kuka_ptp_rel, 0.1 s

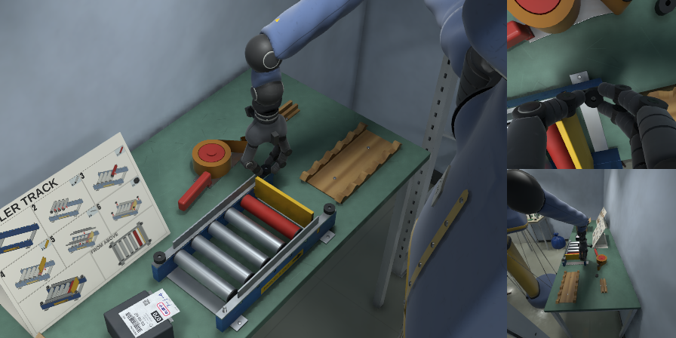R joints 87 76 -119 114 -61 -13 -97, 529 -535 88, 0 0 -100, -74 -67 0, 17, tips 0 -20 176, 15 19 177, -15 20 177. Torso joints 879. Base. Camera 296 779 1460, 14 -68 -72, -98 -20 1

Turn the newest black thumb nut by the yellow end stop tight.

PTP_REL {A1 -0.23, A2 -0.18, A3 0.17, A4 0.08, A5 -0.26, A6 -0.49, A7 2.83}
GRIP(2.2)
